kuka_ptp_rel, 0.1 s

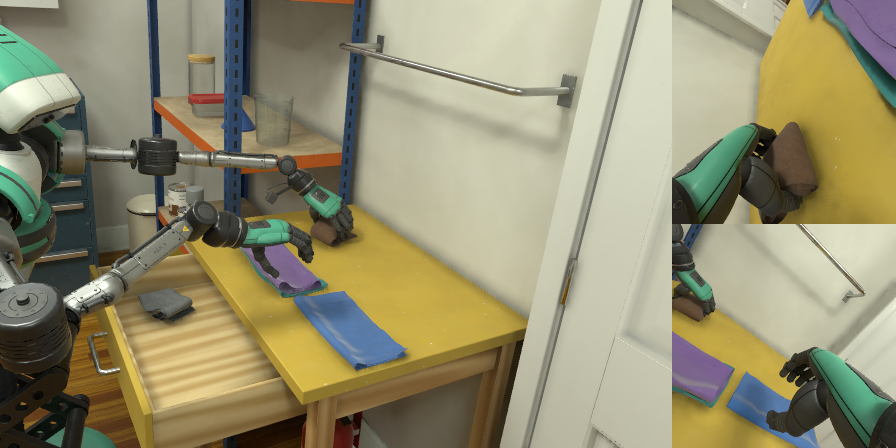R joints 75 67 -59 120 37 -49 52, 608 -200 984, 48 11 -87, 85 18 50, 51, tips 15 14 125, 21 79 125, 4 79 125, -13 80 122, -27 82 109. L joints 95 14 -78 26 91 -45 -55, 805 179 876, 36 23 -90, -60 80 -3, 57, tips 15 -9 124, 21 -81 125, 4 -81 125, -13 -82 121, -28 -84 109. Torso joints 183. Base. Camera 384 -1254 1515, 27 89 -38, 96 -26 7

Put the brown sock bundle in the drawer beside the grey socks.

R: GRIP(51.1)
L: PTP_REL {A1 0.00, A2 0.04, A3 -0.02, A4 0.08, A5 -0.02, A6 0.01, A7 0.05}
L: GRIP(46.9)
L: SET_thumb({thumb_x 0.9, thumb_y -5.0, thumb_z -0.2})
L: SET_index({index_x -0.8, index_y 2.9, index_z -0.2})
L: SET_ring({ring_x 0.0, ring_y 4.0, ring_z 0.0})
L: SET_little({little_x 0.0, little_y 4.0, little_z 0.0})
